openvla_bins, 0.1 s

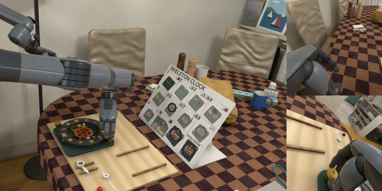R -133 151 1179, -10 90 43, 0 44 -90, 19, tips 12 29 122, 25 65 125, 6 64 124, -14 43 56. L -426 -119 1401, 36 92 14, -38 28 -88, 13, tips 16 -26 123, 25 -67 125, 6 -43 74, -13 -40 67. Base. Camera 736, 11 -89 -44

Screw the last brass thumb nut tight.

128 128 128 131 99 114 65 129 126 128 128 130 128 128 130 128 128 128 129 128 128 128 128 128 128 36 128 128 128 128 128 128 128 128 128 128 128 128 128 128 128
